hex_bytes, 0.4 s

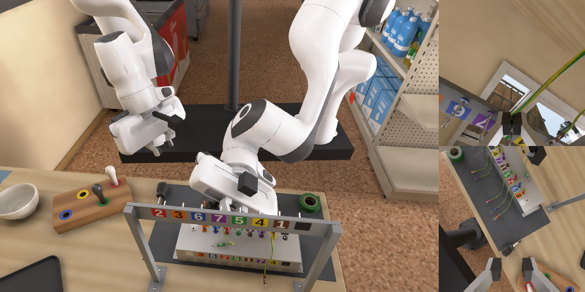R -154 460 514, 32 91 -28, -58 -5 -81, 26. L 18 442 283, -13 3 -99, 81 58 -9, 3. Camera 696, -1 67 75, 100 2 0

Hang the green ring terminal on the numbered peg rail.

800800800800800800AD08008008008037FB81CC55
